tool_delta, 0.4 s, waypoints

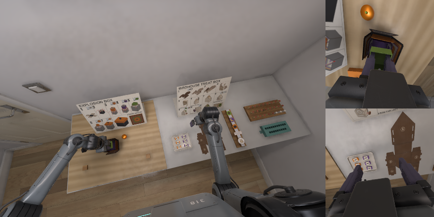R 247 788 198, 0 100 0, 98 0 20, 94. L -386 868 59, 0 100 0, 22 0 -98, 26. Base. Camera 990, 0 93 36, 100 0 0

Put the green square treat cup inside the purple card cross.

L499500506500500501508 B500500500
